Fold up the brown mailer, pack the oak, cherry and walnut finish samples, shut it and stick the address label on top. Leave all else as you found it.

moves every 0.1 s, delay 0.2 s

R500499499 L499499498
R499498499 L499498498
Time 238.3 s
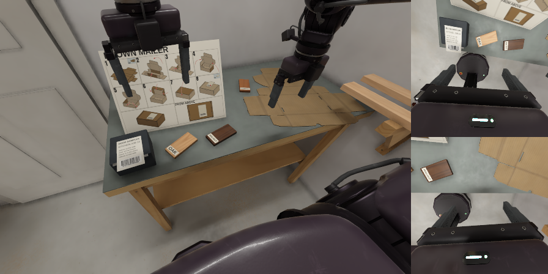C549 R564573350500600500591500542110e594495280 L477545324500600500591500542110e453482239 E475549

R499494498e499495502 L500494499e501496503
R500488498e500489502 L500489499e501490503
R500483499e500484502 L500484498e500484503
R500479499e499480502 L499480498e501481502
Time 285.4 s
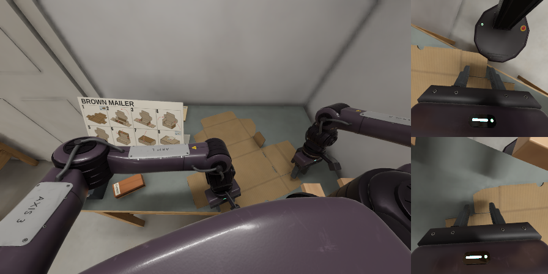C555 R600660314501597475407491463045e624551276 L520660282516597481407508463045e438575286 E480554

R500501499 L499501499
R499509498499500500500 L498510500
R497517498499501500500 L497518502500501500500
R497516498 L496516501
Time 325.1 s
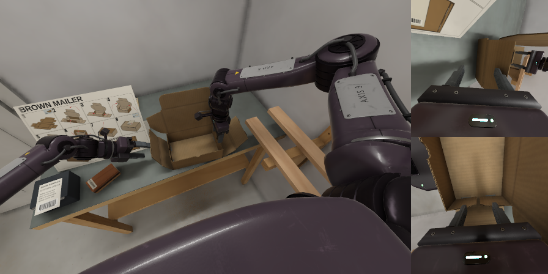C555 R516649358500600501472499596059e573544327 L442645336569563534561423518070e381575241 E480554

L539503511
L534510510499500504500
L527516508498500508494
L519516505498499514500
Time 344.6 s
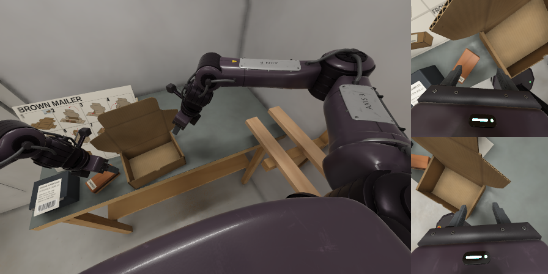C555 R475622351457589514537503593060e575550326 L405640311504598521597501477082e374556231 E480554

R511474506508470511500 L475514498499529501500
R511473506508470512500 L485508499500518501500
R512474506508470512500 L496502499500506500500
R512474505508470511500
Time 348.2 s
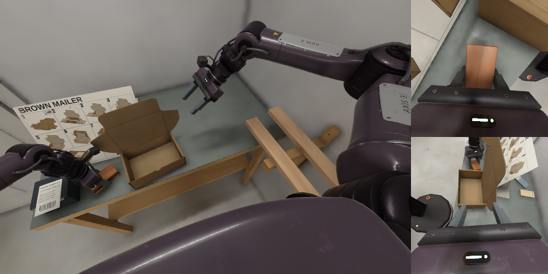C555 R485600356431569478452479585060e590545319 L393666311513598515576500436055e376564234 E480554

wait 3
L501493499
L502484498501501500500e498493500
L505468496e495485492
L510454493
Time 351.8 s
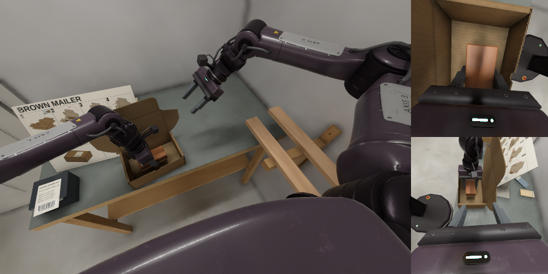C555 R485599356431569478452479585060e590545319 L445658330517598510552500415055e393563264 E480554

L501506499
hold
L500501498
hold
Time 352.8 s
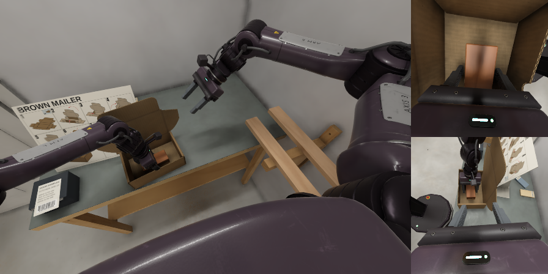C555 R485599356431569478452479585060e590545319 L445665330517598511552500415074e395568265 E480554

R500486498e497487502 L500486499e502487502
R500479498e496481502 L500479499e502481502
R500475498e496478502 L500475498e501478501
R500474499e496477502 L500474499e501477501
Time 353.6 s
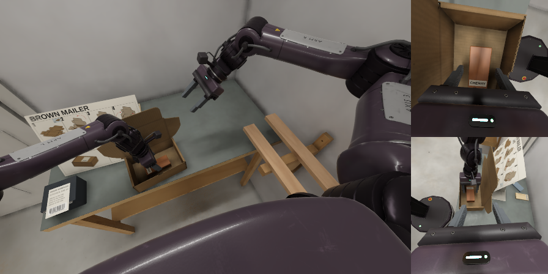C555 R485597356431569478452479585060e590545319 L445663330517598511552501415074e395568265 E480554

hold
hold
R499498499
hold
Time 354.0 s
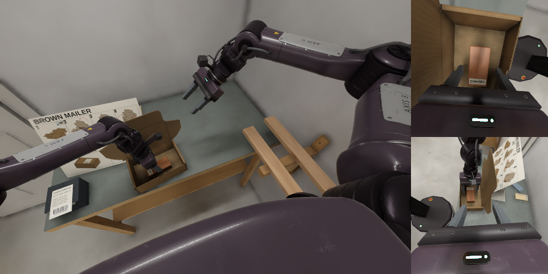C555 R485599356431569478452479585060e590545319 L445665330517598511552500415074e395568265 E480554

R489500495 L496489495500498499460
R470502490 L489472488500494499460
R457504486 L482470484499484500460
R453505485 L476484484497469500500
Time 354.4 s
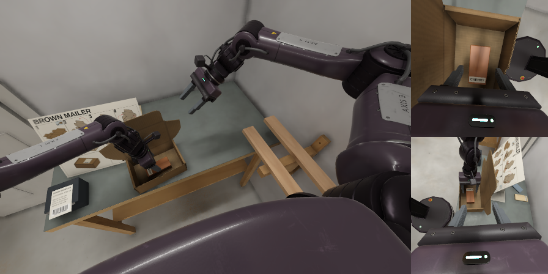C555 R483599355431569478452479585060e589545319 L444663329517598511553500415074e393567264 E480554

R454505488 L474496486495461500461
R456505493 L474499487495459501500e493501489
R459504504 L475498487496458501500
R462504518 L475497486496458501500
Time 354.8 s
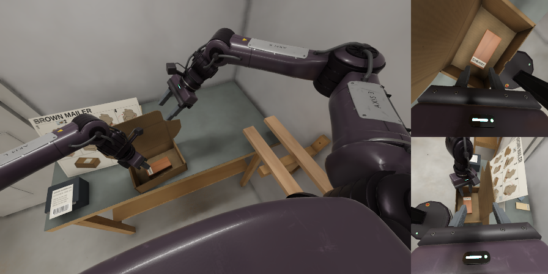C555 R464602351431569478452479585060e577547325 L435655323512598513583497444042e387565256 E480554

R473502519 L474498485495459501500
R488500509 L475499485495458501500
L479505487496463501500
L485517490497472501500e502506501
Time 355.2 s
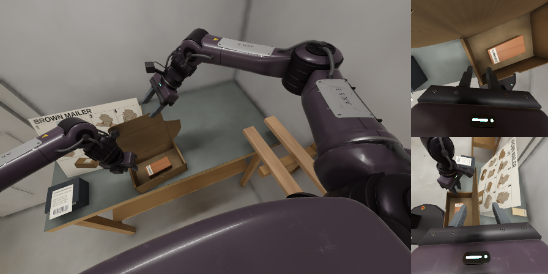C555 R447604356431569478452480585060e560548329 L422655317501599510599497514032e384566250 E480554

L492519493498483501500
L497509498
hold
hold
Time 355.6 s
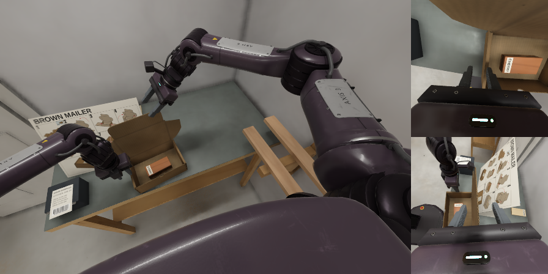C555 R447604356431569478452479585060e559548329 L416661313497600506587499549032e383568248 E480554

L501499498
hold
hold
R502499499 L502499499
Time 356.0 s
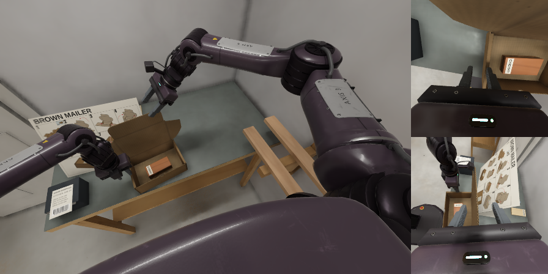C555 R447604356431569478452479585060e559548329 L416661313497600506587499549032e383568248 E480554

hold
L502499499
hold
R501499499
R499501498500500500480
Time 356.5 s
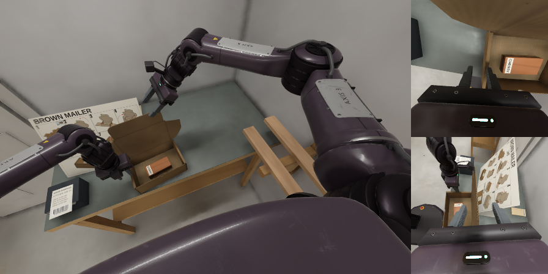C555 R447604356431569478452479585060e559548329 L416661313497600506587499549032e383568248 E480554

R492510494 L501503499
R485521490 L500507499
R482526488e482510501 L500508499500499500500
R483524488 L501507499
R490513493500500500460 L501505499
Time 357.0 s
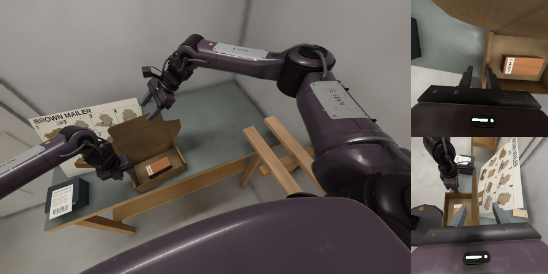C555 R443609355431569478452479585060e556550329 L416663313497600506587500549032e383569248 E480554

R498504498500500500460 L500505498500500501500
hold
hold
hold
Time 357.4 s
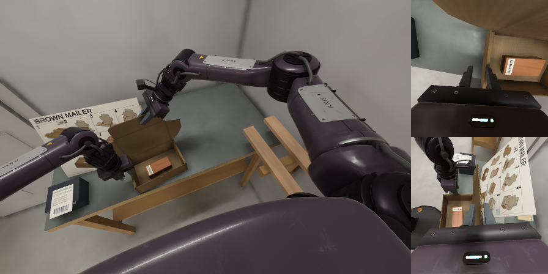C555 R438616352432569478452480585012e551553330 L416664314497600507587499549031e384570249 E480554

R500499502503500502500
R498503506512500507500
R496506509521500512500
R497509509524500514500
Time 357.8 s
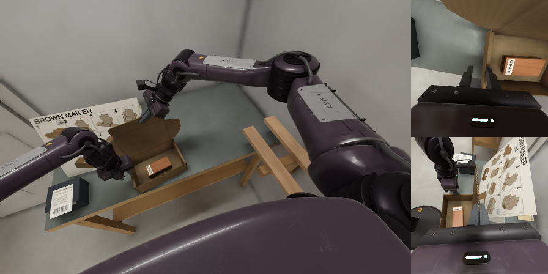C555 R438616352431569478451479585002e552553329 L416664314498600507587499549031e383570249 E480554

R497511508525500515500
R497514508525500515500
R497515507525500514500
R497517508524500514500e505524494
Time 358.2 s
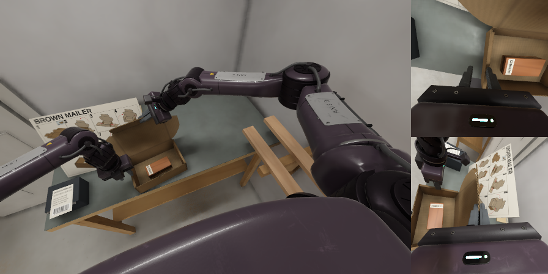C555 R436619356419558500459443571002e561560329 L416664314497600507587499549031e383570249 E480554

R497517508522500513500 L500505498
R499512505513500507500
R501505502504500502500
R502503500
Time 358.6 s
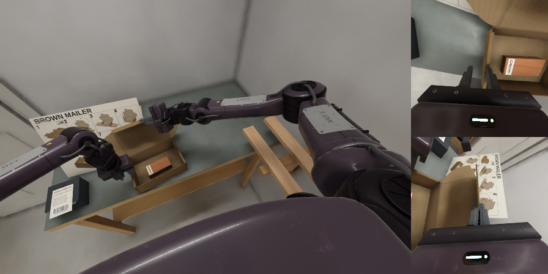C555 R434625359408535518475413544002e564570326 L416664314497600507587499549032e383570249 E480554

hold
R502501499498500499538
R506493492489500494500
R511484484481499489540
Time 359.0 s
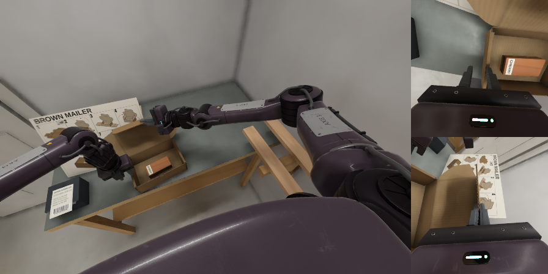C555 R434625359408533520477411540002e564572326 L416664314498600507587499549031e383570249 E480554

R513482481478499487540 L501505498
R515481482479500488540 L500502498500500501500
R525476486486500493540 L499489498503504500500
R538473492492500496535e530478495 L497475498507509499500
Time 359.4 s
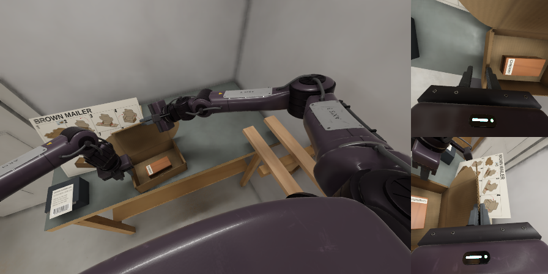C555 R437620354414549510466428560010e567563327 L416664314497600507587499549031e383570249 E480554

R543480497488501497500 L494473499512516498500
R542490502481502496500 L492480498516521496500
R539500507475504495500 L491485497517523495500
R536504511472505494500 L490486499518524495500
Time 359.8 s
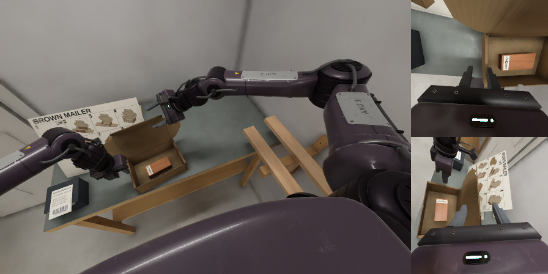C555 R451610351418557501461443573060e579555324 L414655313501598517593493536032e379566239 E480554

R537506511471505493500 L490486499518524495500
R537506511472506494480 L490486498518524496500
R532512512476505495500 L492485497518524496500
R525521513482503496500 L493484496518524495500
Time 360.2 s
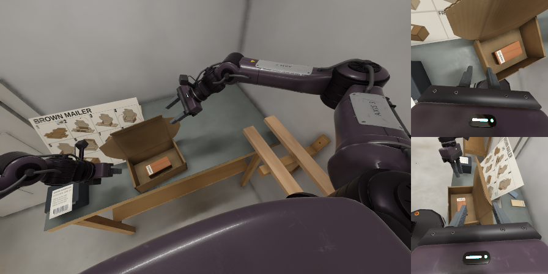C555 R468611356423561483464481591060e584554323 L410649313519590539598481497032e374561219 E480554

R514533516490502498500 L492485496518524495500
R503541520 L491485495518524495500
R488535524 L491485495518524495500
R478520526 L491484497517523496508
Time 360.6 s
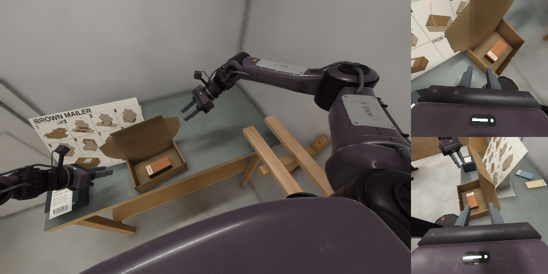C555 R478620363424559471470508595040e580557324 L406643312542575551588481456032e373558207 E480554

R483508516 L486481509512515497500e498501516
L483478525506507498500e498502527
L485484538502503500500e499505541
L490493543
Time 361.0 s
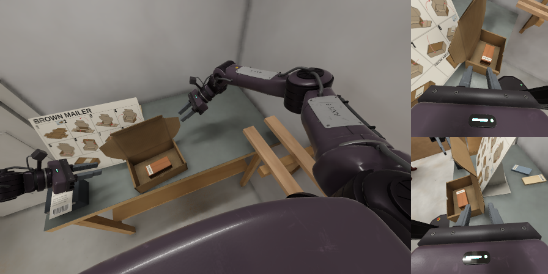C555 R472631372425559470469509595040e564561327 L401635312562560551569491428032e374558207 E480554

L495498528
L498500508
hold
L501499497
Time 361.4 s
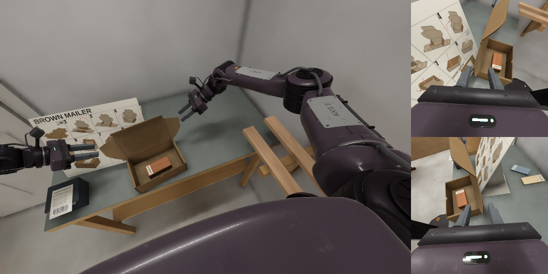C555 R472632372425559471470509595040e564561327 L395632328564559550566492426040e374560222 E480554

hold
hold
hold
hold
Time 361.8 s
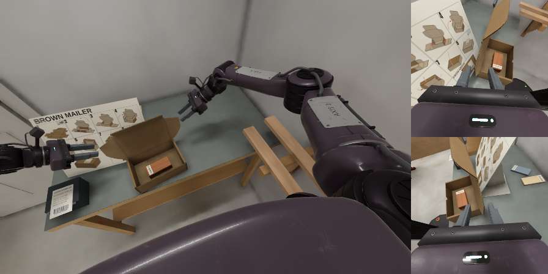C555 R472631372425559471470508595040e564561328 L395632328563559550567492426040e374560222 E480554

R501499499
hold
R500500498 L502499500500500499500
R493506499496500498500 L505504507497500498500
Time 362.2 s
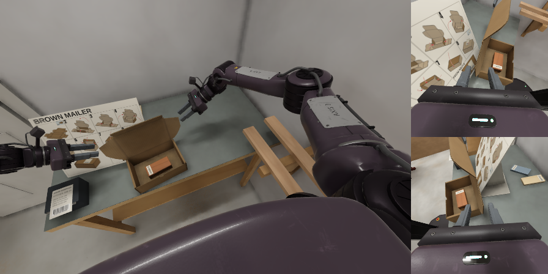C555 R472632372425559471470508595040e564561327 L395632328563559550567492426040e374560222 E480554

R484512500493500496500 L509511515494500497500
R476517496 L515517518495500498500
R476519489499500499460 L521519515498500499460
R488510486 L518510504
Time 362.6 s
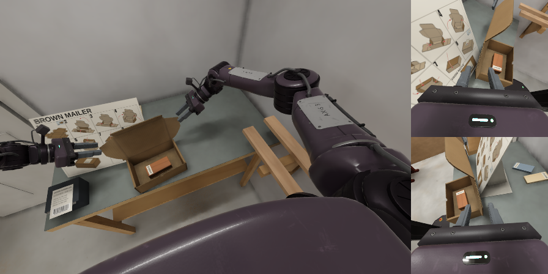C555 R468634373426559467470514594040e555562328 L396634332565559548566486426040e375562229 E480554

R501500487 L512500495
R506497491 L507496494
R503499495500501501500 L504498496501499501500
R502502493503508502500 L504501496503492503500
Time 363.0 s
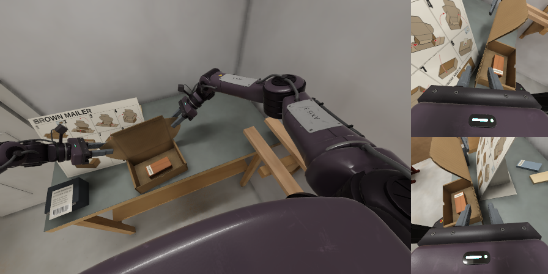C555 R462639368427560467470516594033e553566327 L404640334566559547566484427030e377565231 E480554

R504502489507515502500 L505501492505485505500
R507502485509519503500e556531480 L509502488507481506500
R507504483511523505500e555540469 L511503487510476507500
R506504482513526507500 L512504486513473507500
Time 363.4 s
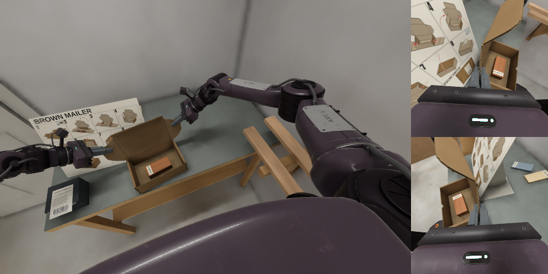C555 R463639366422560479481509598002e566570325 L405639332558559556574491434002e375565222 E480554

R505505482512528509500 L513505487513472505500
R503506483509529509500 L513505489513471503500
R501506485507529510500 L513505491511471501500
R501505487504528509500 L512504493510472499500
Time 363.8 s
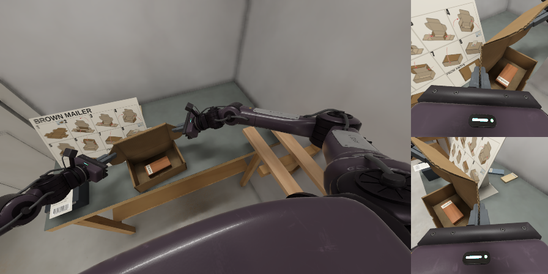C555 R465639359417551522520491598002e589584311 L410639327523550583594509468002e374565207 E480554

R499504489501526508500 L511504496508474497500
R498503491500525507500 L509502498506475496500
R497502493498525507500e469531487 L508501500505475495500
R496502495497524506500 L507501501504476494500
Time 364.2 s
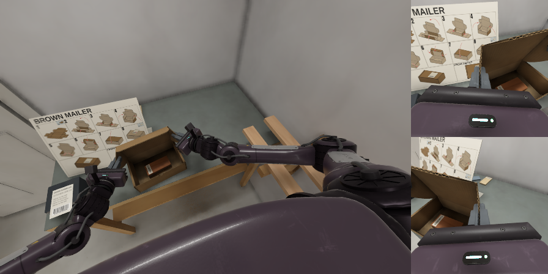C555 R466641353429537560561490578002e589597300 L414641324484537592599510514002e379580211 E480554

R497502495499521507500 L507501501505479495500
R499504494501518507500 L507503499507482497500e542542513
R502506491506511508500 L507505494509489501500e537533498
R505508489510504508500 L507507490512497505500e526522489
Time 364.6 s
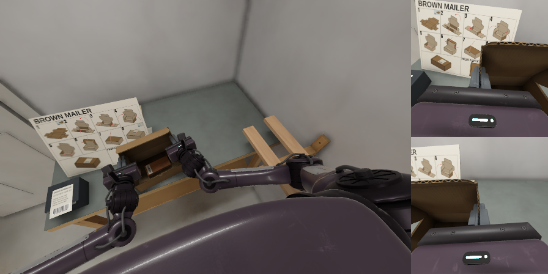C555 R464641351452533581586499551002e574610294 L417641324454532583587500549002e392600223 E480554

R507510489512500507500 L506508489513500507500e523518485
R507511490513500507500 L506509490513500508500e527518484
R506512490514501508500e488511482 L506510491514499508500e531518485
R506512490514501508500e485513477 L505511491514499508500e533517488
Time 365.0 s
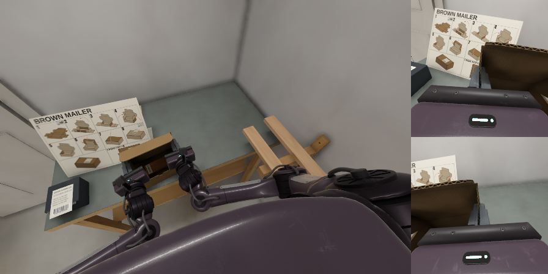C555 R465644348457515589590504543002e567615289 L420645321445515582583496556002e406612219 E480554

R505508493508500505500e490508484 L504507493508500505500e521510493
hold
R501501499
hold
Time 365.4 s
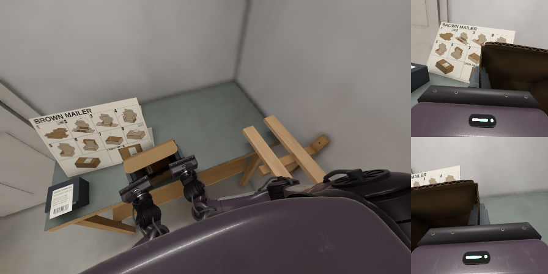C555 R467649344456493590590505544002e562619281 L422649318445493583583495555002e418618214 E480554

R501501499500500500524
hold
hold
hold
hold
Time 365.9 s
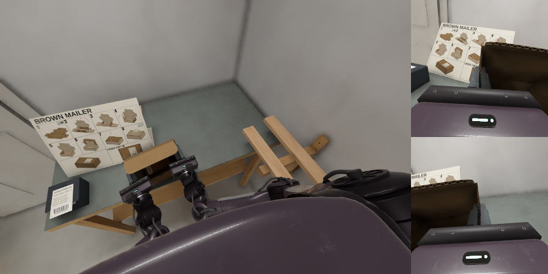C555 R467649344456493590590505544012e562619281 L422649318445493583583495555002e418619214 E480554

hold
R502499496
R512501478e514504483
R522502464499497498500e532504471
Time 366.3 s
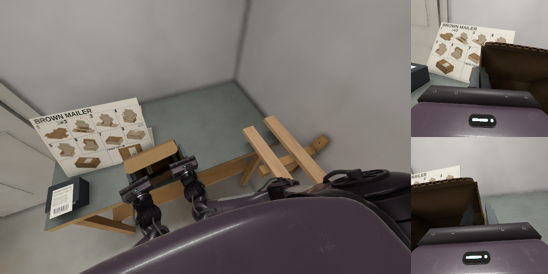C555 R467649344456493590590505544026e562619281 L422649318445494583583495555002e418618214 E480554

R525499478495487493500e558488488
R525494501491478489500e575467513
R525492512489473487500e575449530
R525492512489471485500
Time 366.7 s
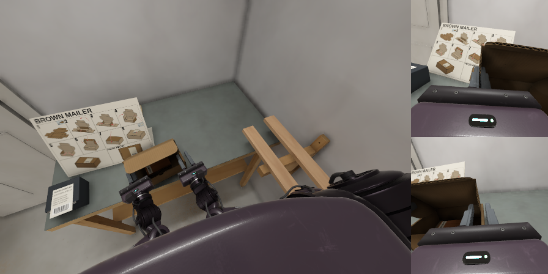C554 R476649335445502583583502555026e577618275 L422649318445493583583495555002e418619214 E480554

R526493510489471485500
R524492508488472484540
R506485502491474480540
R485477497497475477540
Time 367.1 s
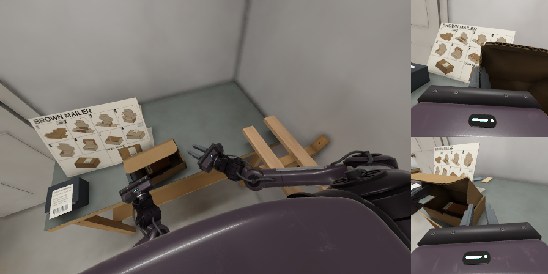C555 R487646339419529551553498585026e605592287 L421649318445494583583495555002e417618213 E480554

R474473494500476475540
R472471494501477474531
R472471494501477474500
R472471494501477474500e436487554
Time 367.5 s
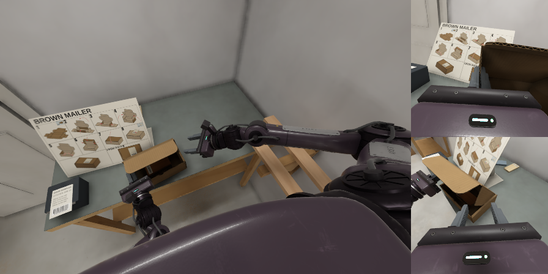C555 R480636338422559519516490598060e606578299 L421649318445494583583495555002e417618213 E480554

R468474492501478475500
R463481488501479476500e414472544
R455490481501480478500e407458534
R450498478501482480500e403448520
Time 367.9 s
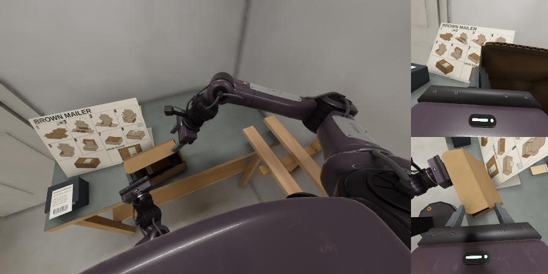C555 R467626334446584496478490597070e581574319 L422649318445494583583495555002e417618213 E480554

R449505476501486483500e407449503
R453508477501490488500e420462490
R471505485501495494500e452482488
R491501494
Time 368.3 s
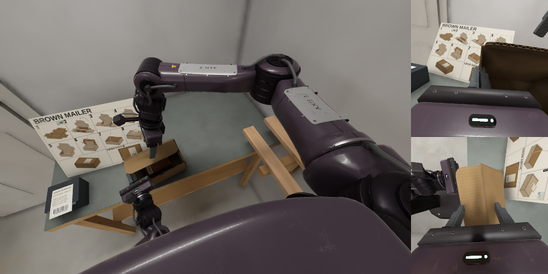C555 R446627325474596487453499588070e541554328 L422649318445493583583495555002e418618213 E480554

hold
hold
hold
hold
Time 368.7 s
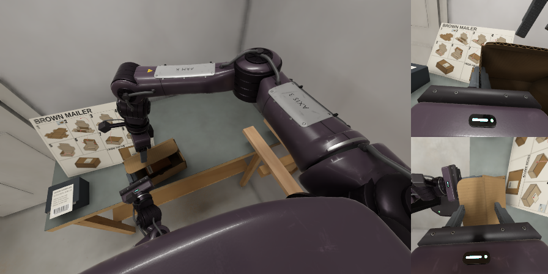C555 R441628323478597487451500587070e529549325 L422649318445493583583495555002e418618213 E480554

R499499499
R499500499
R500500499
hold
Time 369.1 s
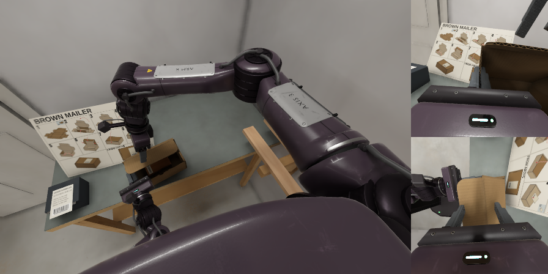C555 R440628323478597487451500587070e529549325 L422649318445493583583495555002e418618213 E480554

hold
R501505502501498500500
R500511504501497500500
R501512501
R502509498 L501499499501500499524
